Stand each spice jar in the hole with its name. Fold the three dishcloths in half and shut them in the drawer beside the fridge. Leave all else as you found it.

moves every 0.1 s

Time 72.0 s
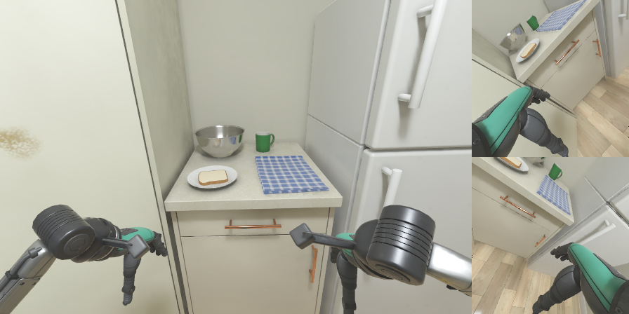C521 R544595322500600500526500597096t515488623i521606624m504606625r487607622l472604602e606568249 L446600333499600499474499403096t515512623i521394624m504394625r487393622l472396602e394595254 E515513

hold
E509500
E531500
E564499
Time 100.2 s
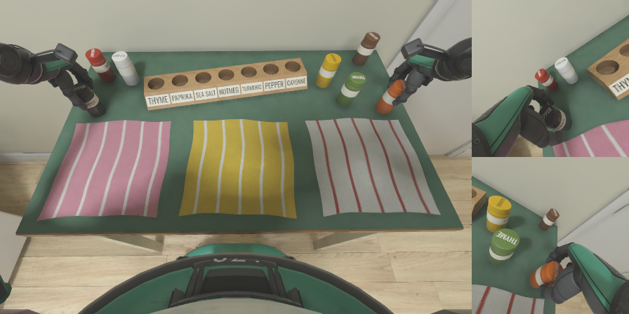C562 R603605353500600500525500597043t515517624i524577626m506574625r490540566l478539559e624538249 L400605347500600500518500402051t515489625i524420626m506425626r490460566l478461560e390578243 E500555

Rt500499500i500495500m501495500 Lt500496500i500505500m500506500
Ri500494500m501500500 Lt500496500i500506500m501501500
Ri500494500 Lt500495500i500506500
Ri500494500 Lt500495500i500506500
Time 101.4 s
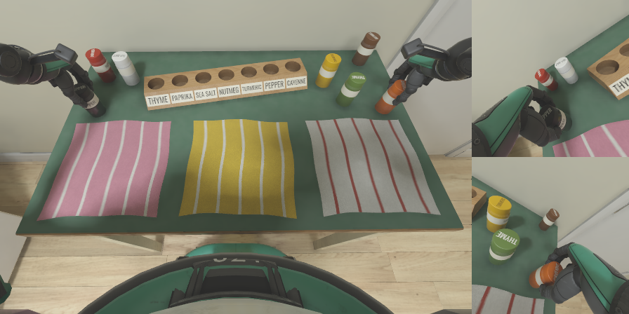C562 R603605353500600500525500597037t515518624i524570626m506571625r490540561l479539555e624538249 L400605347500600500518500402037t515481624i524430625m506429625r490460562l479460556e390578242 E500555

Lt502480496r500500497l500500498
Rr500501497l500501498
Lr500499497l500499498
hold
Rr499501498l500501499 L500498500r500499498l500499498
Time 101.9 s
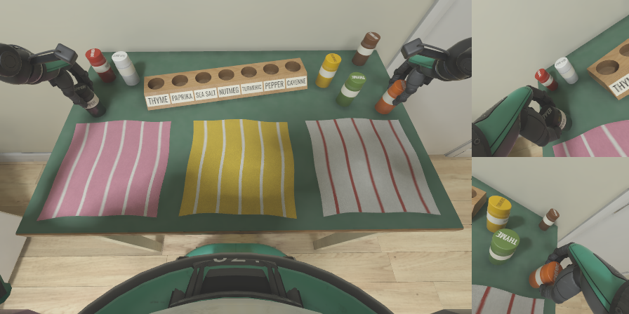C562 R603605353500600500525500597037t515518624i524570626m506571625r490541558l479540553e624538249 L400605347500600500518500402037t515481624i524430625m506429625r490459558l478459553e390578242 E500555

hold
hold
Rr500501499l500501499 Lm500510497r499499499l500499499
hold
R500498499 L500495499
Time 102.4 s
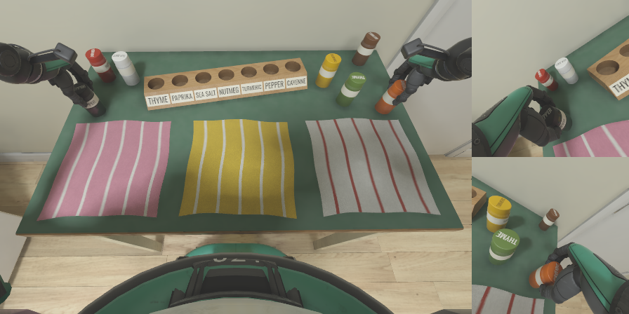C562 R603605353500600500525500597037t515518624i524570626m506571625r490542556l478542551e624538249 L400604347500600500518500402037t515481624i524430625m506429625r490458556l478458551e390578243 E500555

R500497499 L500487499
R500495500 L500478500
R500493500 L501469500
R500491500 L506468501500501500500
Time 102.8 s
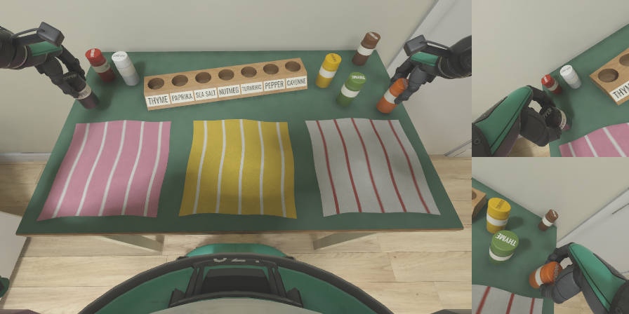C562 R603603352500600500525500597037t515518624i524570626m506570625r490542556l478542551e624537249 L401594347500600500518500402037t515481624i524430625m506429625r490458556l478458551e389575245 E500555

R500489500 L516472503500503500500
R500489500t501516497i499491498m500492498r500501500 L527480506500504500500
R500490500t501518496m500491497 L537488508500506500500
R500491500t501520496i499489497m500490497 L542493509500507500500
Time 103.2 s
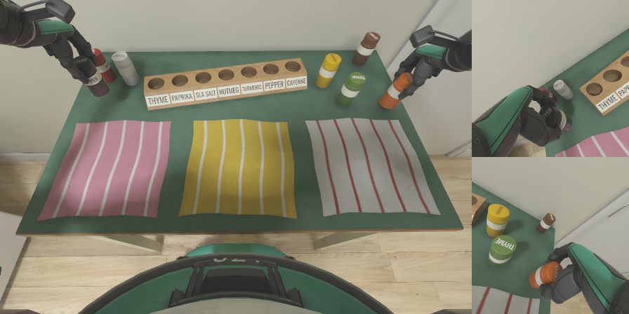C562 R603599353500600500525500597037t515519624i524570626m506570625r490543556l478542551e624536248 L414587350500600500510500401037t515481624i524430625m506429625r490458556l478458551e391574252 E500555

R501491500 L543494510500507500500
R501490499 L542493510500506500500
R500490499t502520496 L542493510500506500500
R500490500 L543493509500507500500
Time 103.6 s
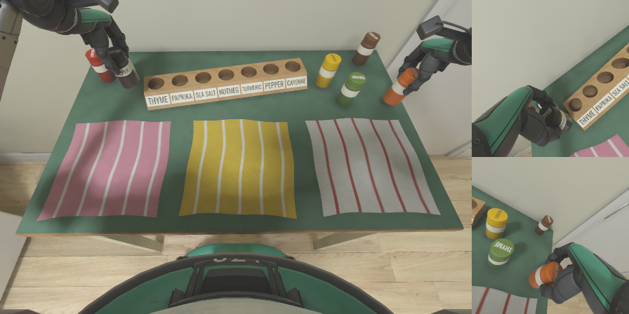C562 R603595352500600500525500597037t515518624i524570625m506570625r490543556l478542551e625535248 L430585354500600500502500400037t515481624i524430625m506429625r490458556l478458551e398575263 E500555

R500490500 L543494509500507500500
R500490500 L542495510500506499500
R500490499 L542495510501506499500
R500490499 L542497511501507500500
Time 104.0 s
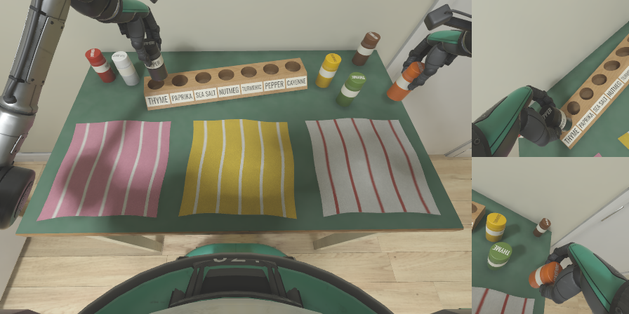C562 R603591352500600500525500597037t515518624i524570625m506570625r490543556l478542551e625535247 L451583359500600500491500400037t516481624i524430625m506429625r490458556l478458551e407575272 E500555

R500490500 L542499512500507500500
R500490500 L542500512500506500500
R499490500 L542500512501506500500
R499490500 L542500512501506500500
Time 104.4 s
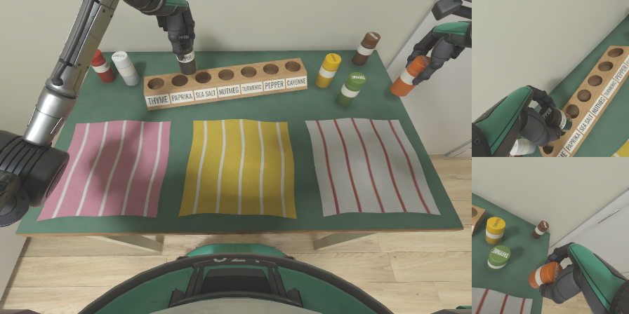C562 R603587353500600500525500597037t515518624i524570625m506570625r490543556l478542551e625534247 L469583365500600500481499402037t516481624i524430625m506429625r490458556l478458551e418573281 E500555

R500490500 L542500512500506499500
R500491500 L542500512500506499500t501479495i498511497r500499499
R499491500 L542500513501506500500
R499491500 L542500513501506500500e523485515
